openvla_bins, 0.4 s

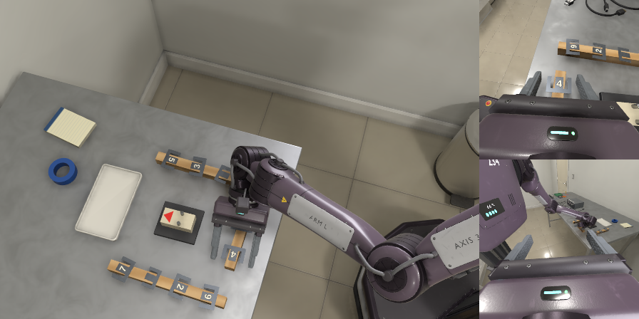R 535 -298 838, -60 79 -13, -79 -57 23, 110. L -14 206 1028, -18 96 22, -97 -20 11, 70. Camera 1043, -1 -44 -90

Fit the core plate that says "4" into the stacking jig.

128 128 128 128 128 128 255 128 129 129 128 128 128 70
